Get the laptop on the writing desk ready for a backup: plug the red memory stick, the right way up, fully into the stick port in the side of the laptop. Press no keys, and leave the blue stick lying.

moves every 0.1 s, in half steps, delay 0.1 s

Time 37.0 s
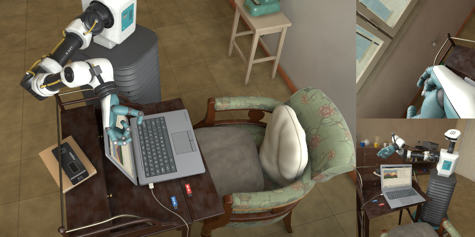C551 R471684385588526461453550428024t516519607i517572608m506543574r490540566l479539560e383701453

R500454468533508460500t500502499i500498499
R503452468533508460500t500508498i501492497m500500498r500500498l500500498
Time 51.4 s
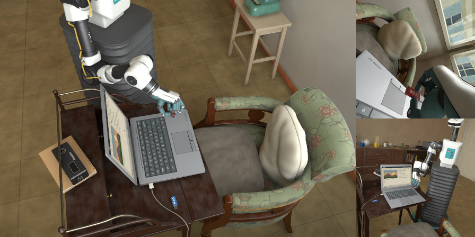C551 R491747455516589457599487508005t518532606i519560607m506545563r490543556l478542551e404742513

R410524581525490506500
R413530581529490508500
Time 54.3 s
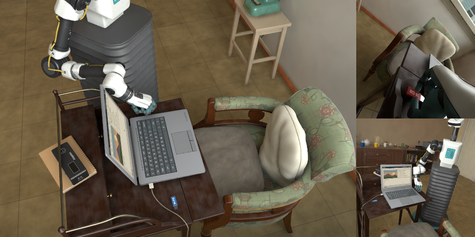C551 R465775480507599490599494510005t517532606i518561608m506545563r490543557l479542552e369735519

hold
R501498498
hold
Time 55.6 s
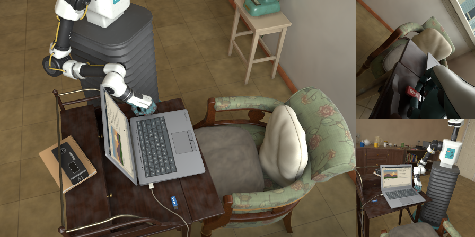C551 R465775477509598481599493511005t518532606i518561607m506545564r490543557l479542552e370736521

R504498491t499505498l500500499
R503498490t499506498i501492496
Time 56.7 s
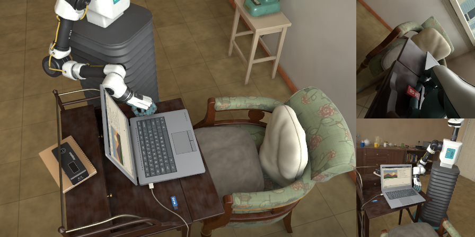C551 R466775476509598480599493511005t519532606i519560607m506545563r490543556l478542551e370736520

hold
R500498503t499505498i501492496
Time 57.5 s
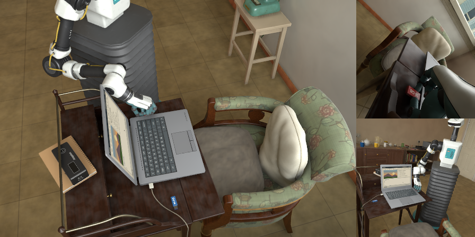C551 R465775476509598480599493511005t518532606i518561608m506545563r490543556l478542551e370736520

Ri500499499m500500501l501500500
Rt500499500i500501500m500500499l500500499
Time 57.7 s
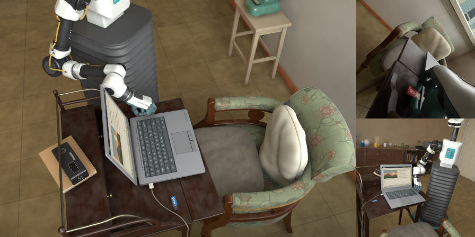C551 R465775476509598480599493511005t518532606i518561608m506545564r490543556l478542551e370736520

Rt500497500i500503500m500500499
R503498500t500495500i500505500
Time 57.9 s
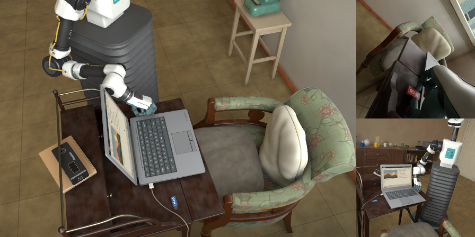C551 R465775476509598480599493511007t518531606i518562608m506545563r490543556l478542551e369736520

Rt499492502i499508500m500499505r500500503l501498504
Rt499495500i499505500m500498507r500499504l500499503
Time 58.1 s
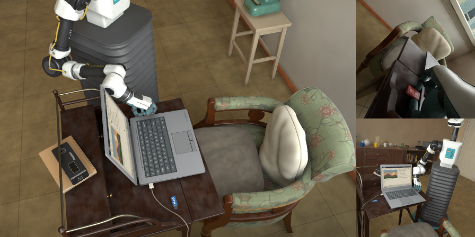C551 R465775475509598480599493511014t518527607i518567608m506544564r490543557l478541551e370736520

Rm500498507r500498507l501498506
R502496501t499495500i499505500m500500506l500499503
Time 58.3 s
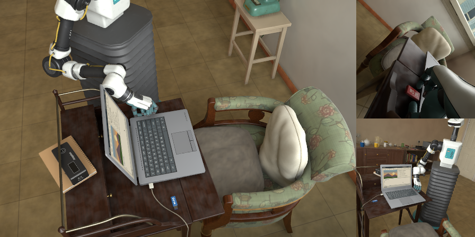C551 R465775475509598480599493511017t517524607i517569608m506543568r490542559l478540554e370736520

R502490501t498490503i498511503m500501504r500500503
R502480501t498490503m500501503r500500502l500500502
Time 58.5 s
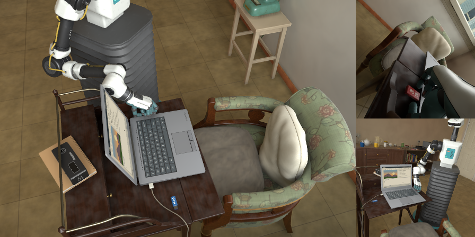C551 R465774475509598480599493511024t516519608i516574609m506543573r490541563l478539556e370736520

R502466501i499506502r500500502
R502452501i499504500
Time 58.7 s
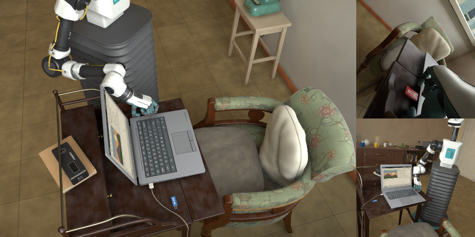C551 R465772475509598480599493511032t515514610i515579610m506544574r490541565l478539558e369735518

R502440501i500502500r500499501l501500502
R502430501i500501500
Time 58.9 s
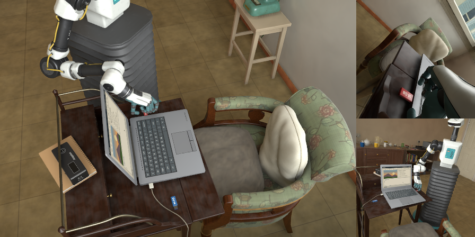C551 R465766475509598480599493511034t515513610i515581610m506544574r490541565l478539559e368734515

R502434501i500499500
R502442501
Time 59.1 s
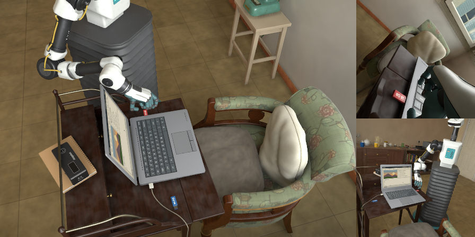C551 R465760475509598480599493511034t515513610i515581610m506544574r490540566l479539560e366731510

R502458501
R503470502
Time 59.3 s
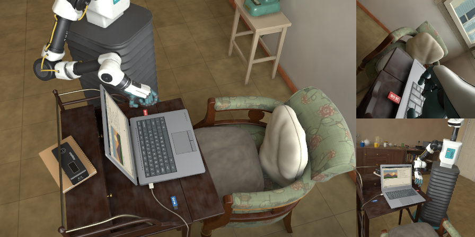C551 R465755475509598480599493511034t515513610i515580610m506544574r490540566l479539560e365729506

R503484502
hold
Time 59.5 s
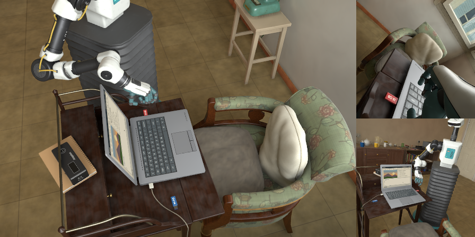C551 R465754475509598480599493511034t515513610i515580610m506544574r490540566l479539560e365728505

hold
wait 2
R500498503
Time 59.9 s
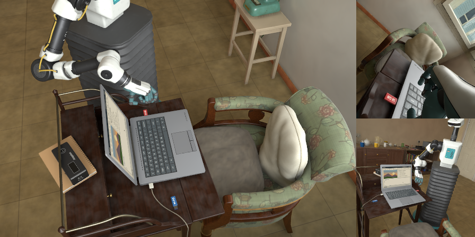C551 R466754475509598480599493511033t515513610i515580610m506544574r490540566l479539560e365728504

hold
hold
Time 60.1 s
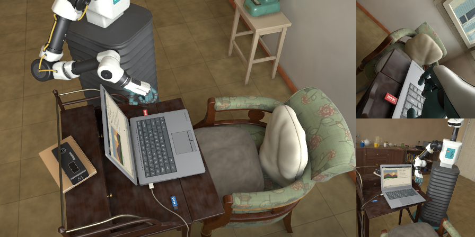C551 R465754475509598480599493511033t515513610i515580610m506544574r490540566l479539560e364728504

hold
hold
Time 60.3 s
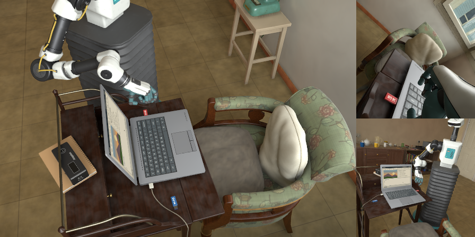C551 R465754475509598480599493511033t515513610i515580610m506544574r490540566l479539560e364728504

hold
hold
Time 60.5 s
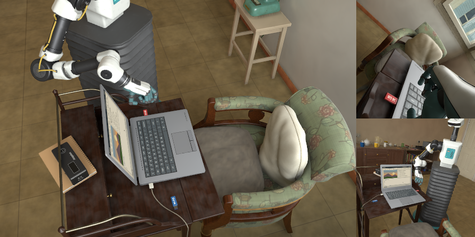C551 R465754475509598480599493511033t515513610i515580610m506544574r490540566l479539560e364728504

hold
hold
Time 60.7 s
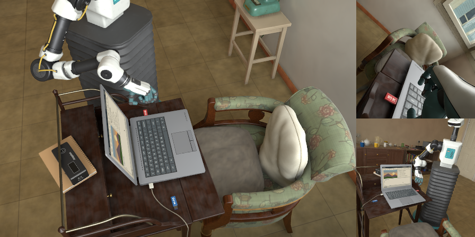C551 R465754475509598480599493511033t515513610i515580610m506544574r490540566l479539560e364728504

hold
hold
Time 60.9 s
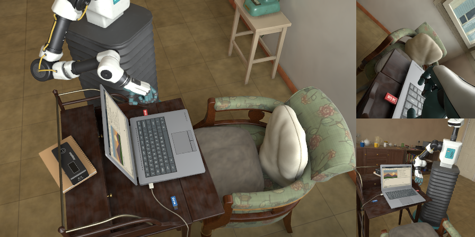C551 R465754475509598480599493511033t515513610i515580610m506544574r490540566l479539560e364728504

done
